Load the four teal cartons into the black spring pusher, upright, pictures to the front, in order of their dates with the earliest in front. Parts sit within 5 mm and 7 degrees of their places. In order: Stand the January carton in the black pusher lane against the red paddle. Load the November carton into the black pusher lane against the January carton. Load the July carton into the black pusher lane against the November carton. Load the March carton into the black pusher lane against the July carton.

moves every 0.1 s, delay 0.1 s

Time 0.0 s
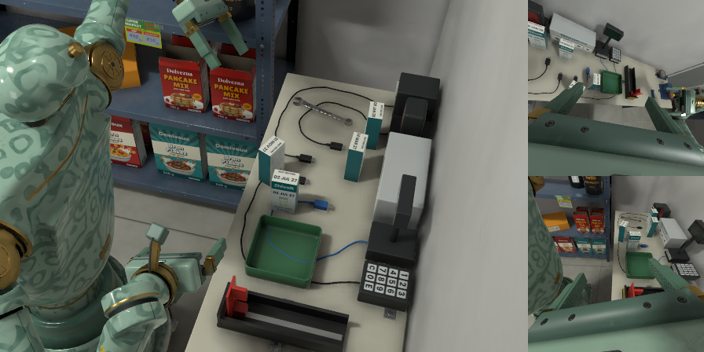C550 R469721392525552582596475487110e424749318 L486692479552565444459461417110e425685567

hold
R499497500e496493495 L499497500
R498491500e490480488 L498490500e493487500
R498483500500500499500e486468486 L497483501500500499500e489477499
R498476500e486462488 L497477501e487470499
R499472500e489459490 L498472501e487464497
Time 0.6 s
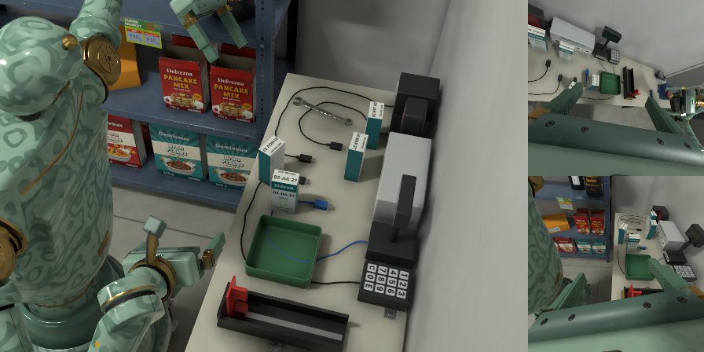C550 R469713392525552582596474487110e420736313 L486685479553564444459462417110e421676567

R500475500e490464493 L500474500e489466497
R500480500e490470496 L500479499e492471498
R500480500e491472497 L500480500e493473498
R500481500e492473498 L500481500e493474499
R500481500e492473498 L500481500e493473498
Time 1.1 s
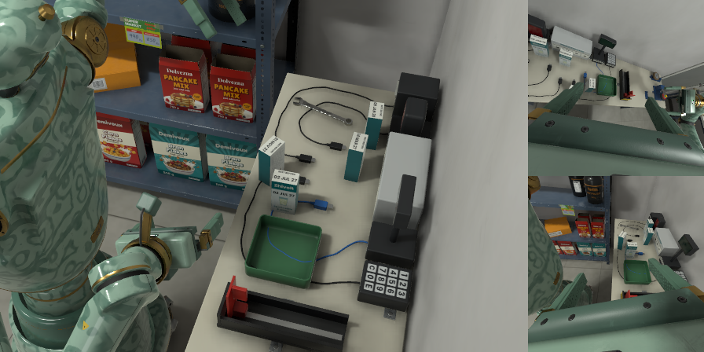C550 R469701392525552582596474487110e415719311 L486673479552564444459462417110e416659565

R500480499e493472498 L501480500e493472498
R500482499e492473498 L501482500e494472498
R501488500e490475498 L501488500e495475499
R501495500500501501500e493484497 L501495500e497485499
hold
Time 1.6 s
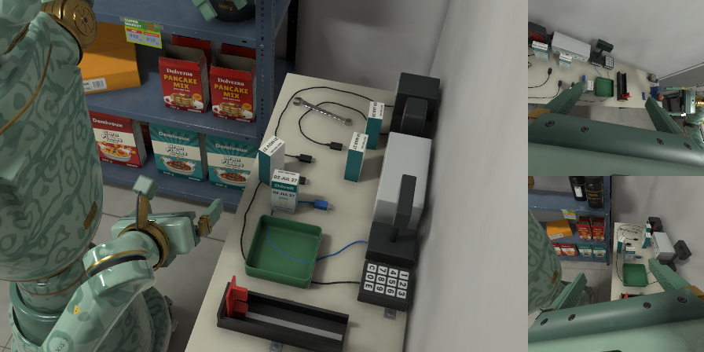C550 R469694392525552582596475487110e410705310 L486665479552564444459462417110e413645565

hold
hold
L499498500500500500500
hold
B496501491
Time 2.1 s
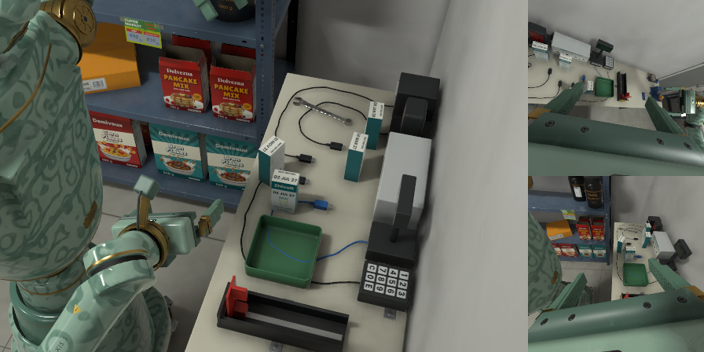C550 R469694392525552582596475487110e410705309 L486665479552564444459462417110e413645564

B489503476
B482506459
B476508446
B473509439
B473509438
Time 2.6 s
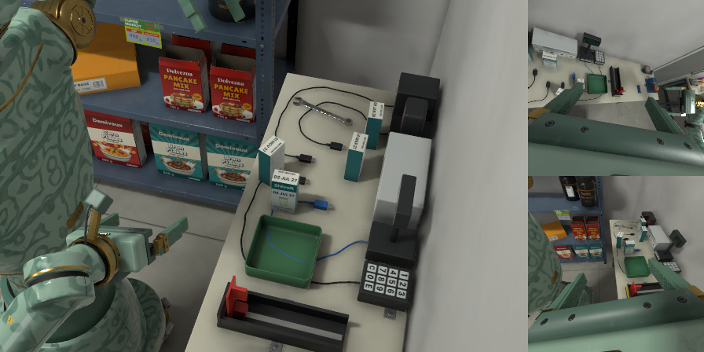C550 R451694383538552577592475471110e379705311 L482665466542564436446462425110e424645563

B475508444
B480507455
B487505470
B495502487
hold
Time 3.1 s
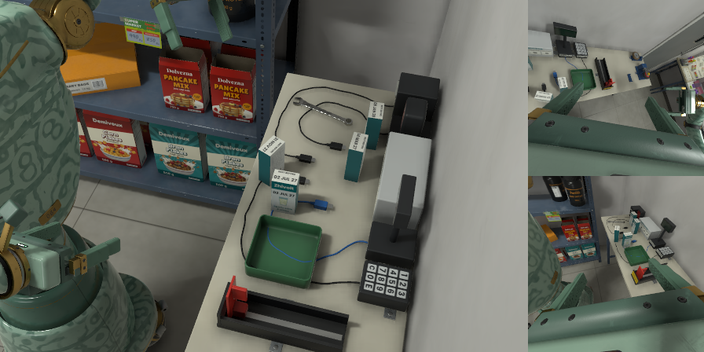C550 R433693379549552570587475458110e352705318 L476665456533564431435462434110e433645560

hold
hold
hold
hold
L500500500
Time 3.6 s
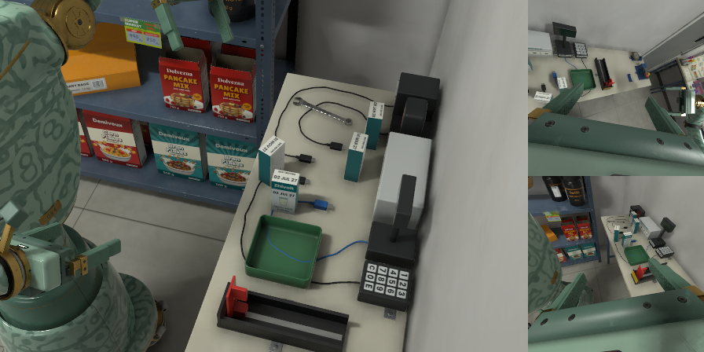C550 R434694379549552570587475458110e353705318 L477665456533564431436462434110e433645560

hold
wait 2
L502499501
L508498504499498500500
L516498509497496500500
L524497514495494499500
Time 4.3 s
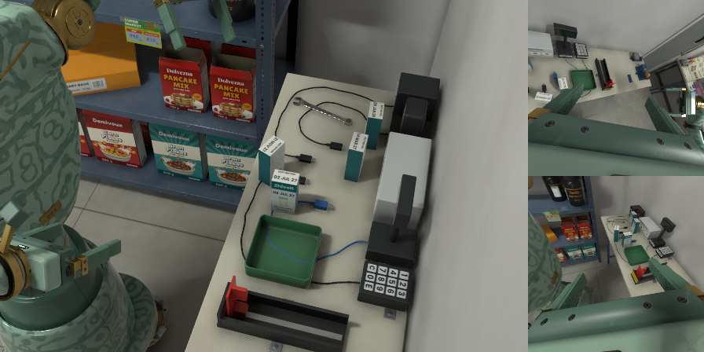C550 R434694378549552570587475458110e353705318 L479665457534564431437461433110e433647560

L532498519495492499500e501513506
L539500524495491500500e501514506
L544504528494490500500e503519507
L549511533494488500500e504522507
L553518537495487501500e506524506
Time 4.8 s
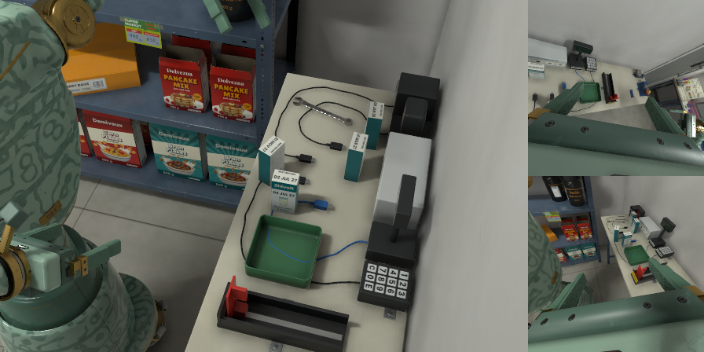C550 R434694378549552570587475458110e353705318 L500666469545556431448453428110e435658564

L554527539497487501500e509526504
L553536539499487502500e511527502
L551546538501487503500e513527499
L548554535503489503500e514526497
L544560531506490503500e518526494
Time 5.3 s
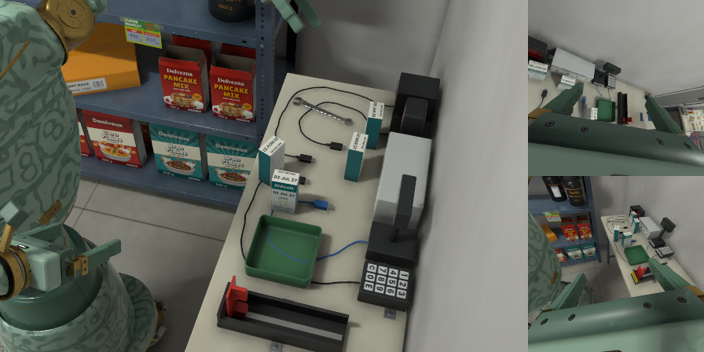C550 R434694379549552570587475458110e353705318 L529685489558556441467449420110e442673565

L539564527508491504500e518523492
L533564522510493504500
L527563519512495503500
L523559516514497503500e519518487
L520554514515498502500e518512486
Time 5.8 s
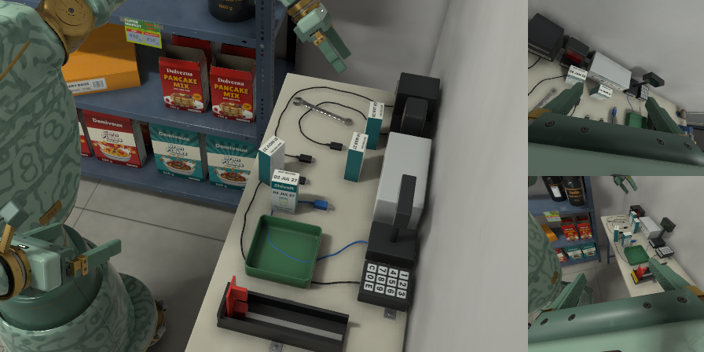C550 R434694378549552570587475458110e353705318 L547717501560567456480460411110e450683560

L517545513516499501500e517504486
L514538513515500501500e516502486
L512530512514501500500
L509525511513501500500
L508518510511501500500e508501491
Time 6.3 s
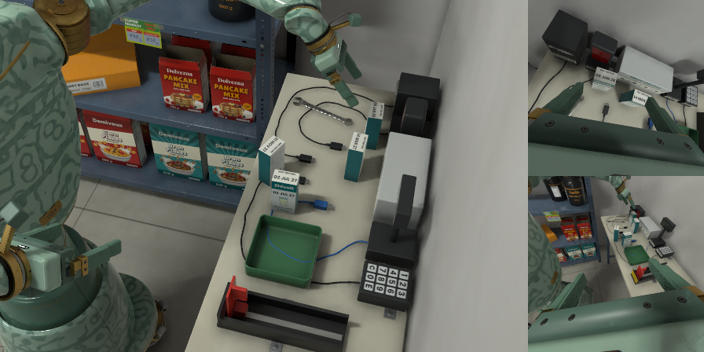C550 R434694378549552570587475458110e353705318 L556741508558578477480486403110e459687552

L506511508509501499500e507498493
L504506505506500499500
L502503503503500500500
hold
hold
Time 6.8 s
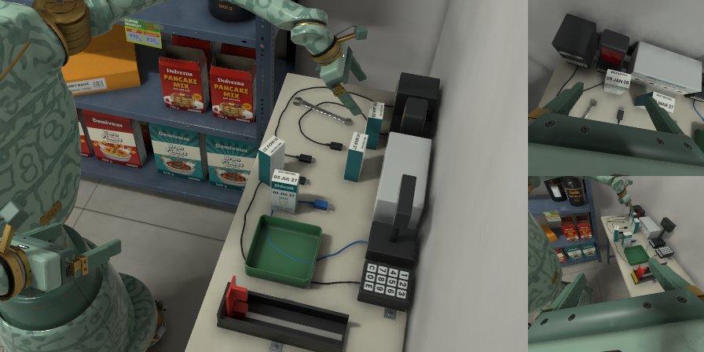C550 R434694378549552570587475458110e353705317 L559747512559580487478500402110e462687548

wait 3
L499499500
hold
L499499500
hold
hold
L502507498500501499478
L506517495
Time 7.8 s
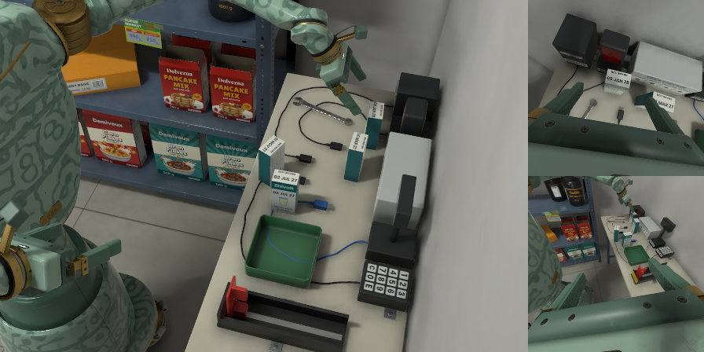C550 R434694379549552570587475458110e353705318 L559748511559580487478500402096e463688548

L512529494
L517537495
L518539496
L517536497500500500483
L513527498
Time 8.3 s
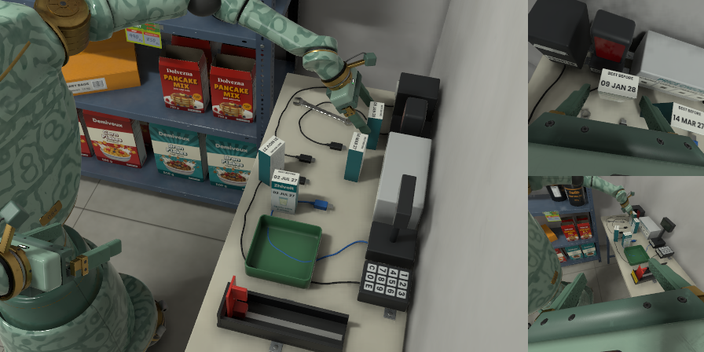C550 R434694379549552570587475458110e353705317 L568768508558580486477500403071e470697535

L508518498
L504508499
L501502500
hold
L499500501500500499482
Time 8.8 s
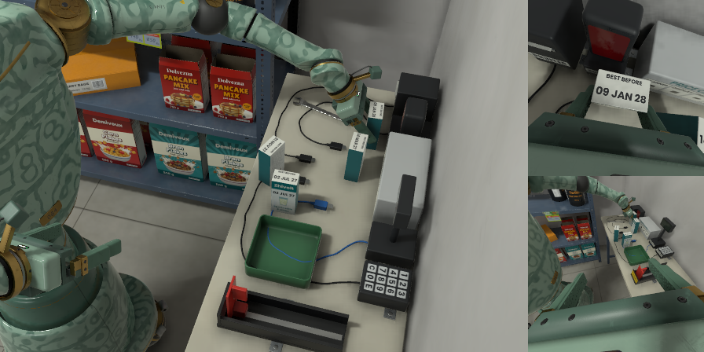C550 R434694379549552570587475458110e353705317 L570773508559580486478500403071e472701530

hold
L500499500500500500500
L500499500
hold
L499499500500500500497
hold
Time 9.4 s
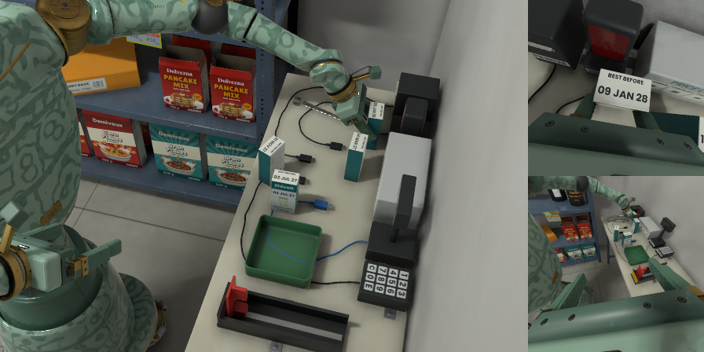C550 R434694378549552570587475458110e353705317 L570773508559580486477500403055e472701530

hold
L500480500
L500461500
L498450499
L497448498
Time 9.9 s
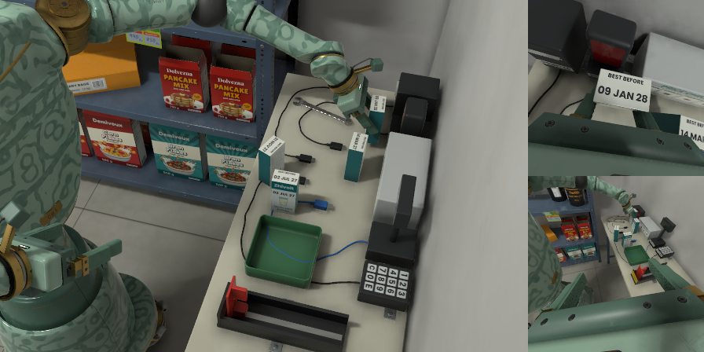C550 R434694379548552570587475458110e353705318 L570762508559580486477500403055e471694536

L495448494500501501500
L490451488
L480462477e492482513
L472474468e493486511
L468487462
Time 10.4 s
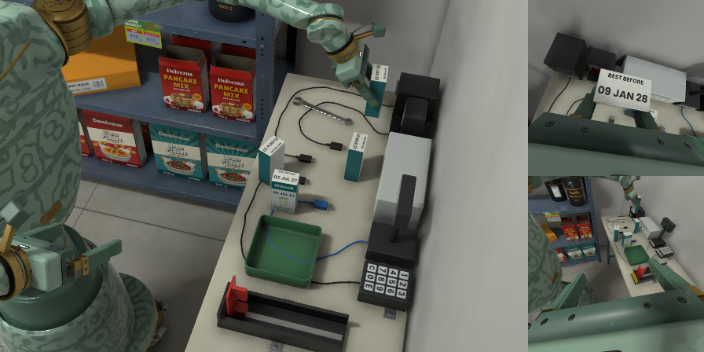C550 R434694379548552570587475458110e353705318 L565738502558580486477500403055e468685541

L466496459500501500500
L466500458
L465501458
L465501458
L465500458500501501500
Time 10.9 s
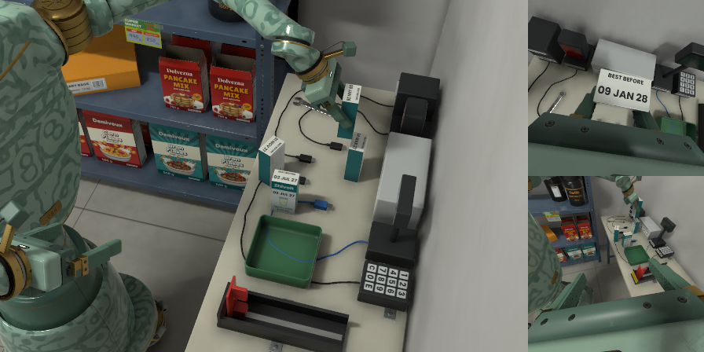C550 R434694379548552570587475458110e353705318 L547735480559580486476500403055e467683543

L465500458
L465500459e511496483
L465500459500501500500
L466499459
L466500459
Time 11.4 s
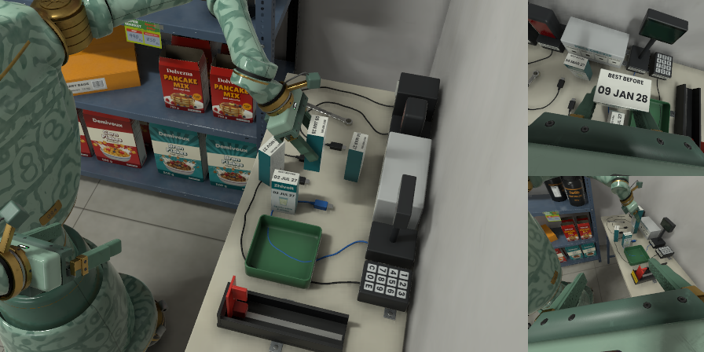C550 R434694379548552570587475458110e353705318 L527735458559580485475500403055e472683534

L466500460
L465500460500501500500
L465499459e512494460
L465499459e511488457
L465500459e508481452
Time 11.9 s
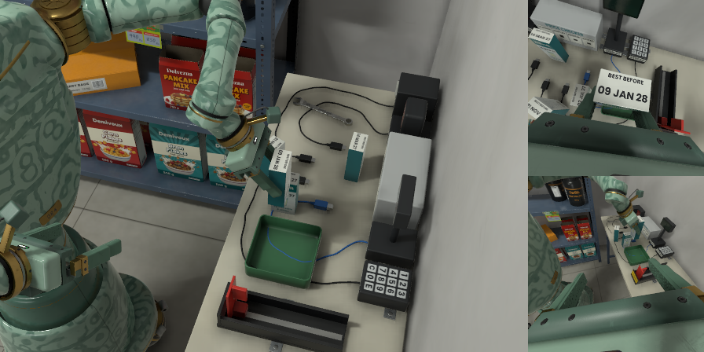C550 R434694379549552570587475458110e353705318 L506735433559580485474500403055e481680510

L465500459e504475450
L466498460500501500500e498472447
L466499461e494478448
L467499461e490481449
L469500464e488489453
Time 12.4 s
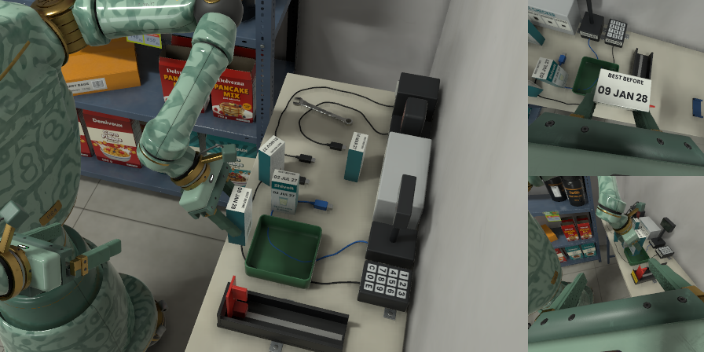C550 R434694378549552570587475458110e353705318 L489735413559580484474501404055e480669486

L472501468e488497460
L476508472e489503466
L481515477e488503469
L489524485500501500500e492507479
L496529493
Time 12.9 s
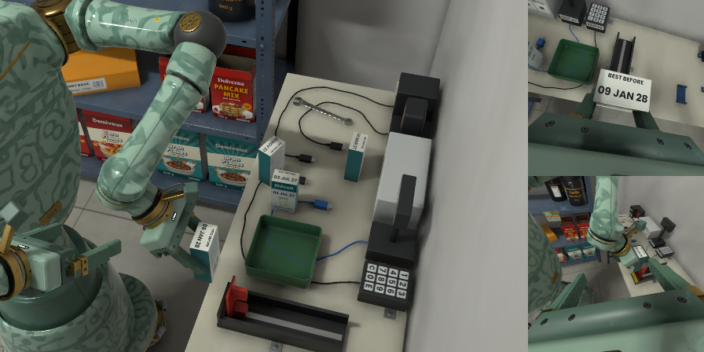C550 R434694378549552570587475458110e353705318 L474740395558580485474501404055e473668462

L501530498
L502526500
L501516500
L500506500
L500501501
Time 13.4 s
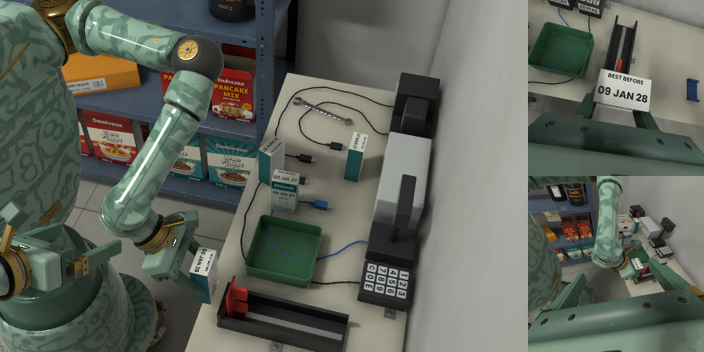C550 R434694378549552570587475458110e353705318 L474754393558580484473501404055e472676459

L500500501
hold
hold
L505501502494501502500e506499512
L511503504489501503500e511500522
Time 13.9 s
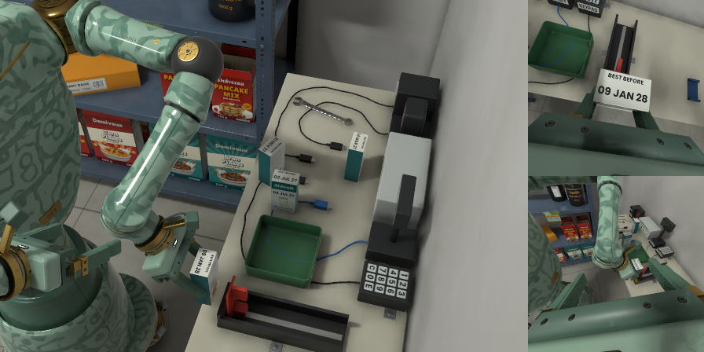C550 R434694378549552570587475458110e353705318 L475754394557580481472497404055e474676461

L516503502491501502500e509503519
L518502497495500501500e505504511
L517501495
L516500495
L516499496
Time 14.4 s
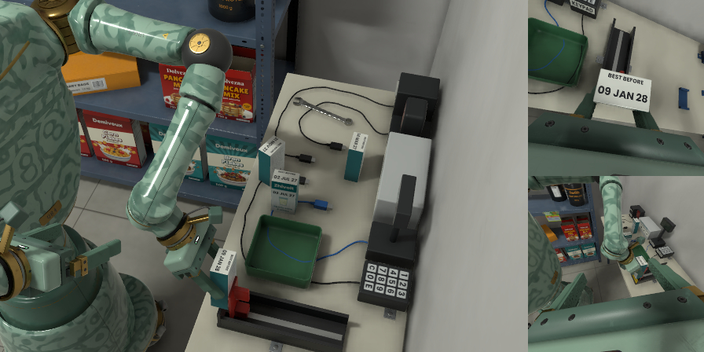C550 R434694378549552570587475458110e353705318 L484756392555579474472488405055e476678467

L514499497
L508499498
hold
hold
L500506500
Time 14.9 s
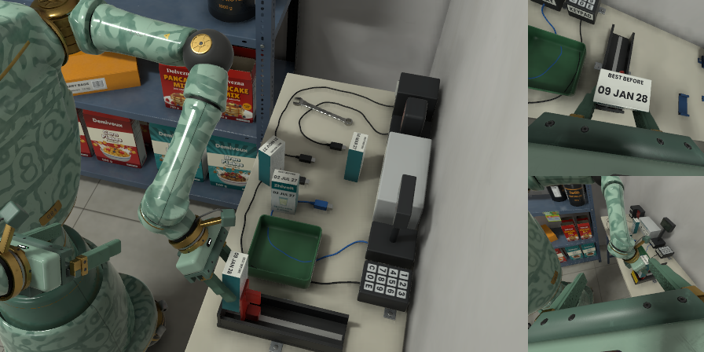C550 R434694378549552570587475458110e353705318 L487756391555579474473488405055e477679468

L500513500
L500514500500501500500
L500511500
L500507503
L501504504
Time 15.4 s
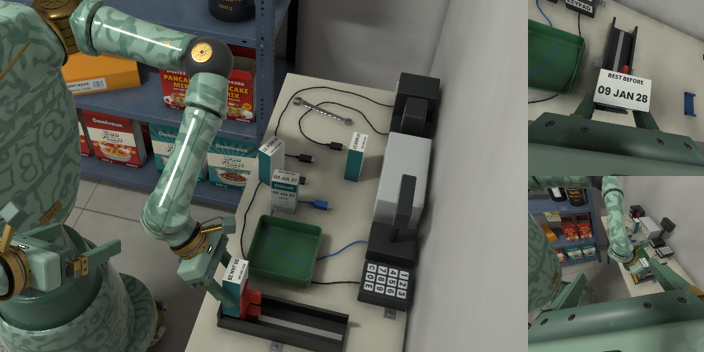C550 R434694378549552570587475458110e353705318 L487762392555579473472488405055e477683468

L501505502502500499500
L499508500504500499500
L498511498506500498500
L498512497507500498500
L498512497506500498500
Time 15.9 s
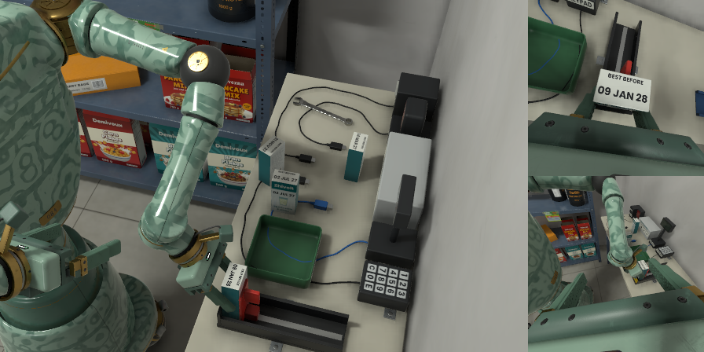C550 R434694378549552570587475458110e353705318 L487767391557580480472496404055e474685462

L499510499504500499500
L499505500
hold
L499500500
hold
L499500500500500500523
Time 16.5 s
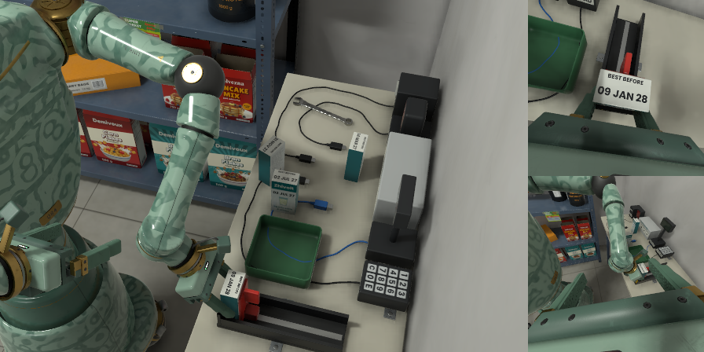C550 R434694378549552570587475458110e353705318 L486769391558580483472500404055e473687460

hold
hold
L500500500
hold
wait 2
L493485502
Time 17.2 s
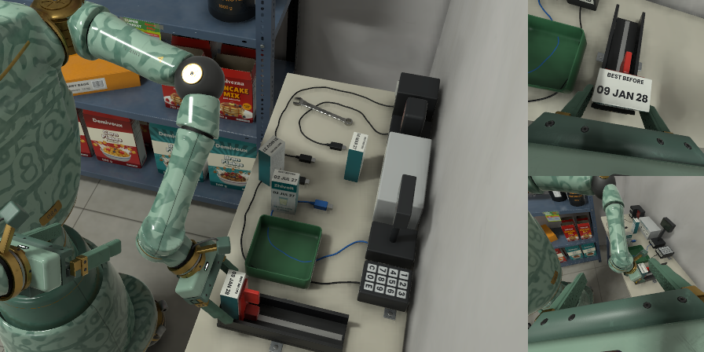C550 R434694378549552570587475458110e353705318 L486770391558580483472500404078e473687459

L486470504
L483461505
L482458508500500500500e501466506
L484460516500502501500e503465514
L489465527501504502503
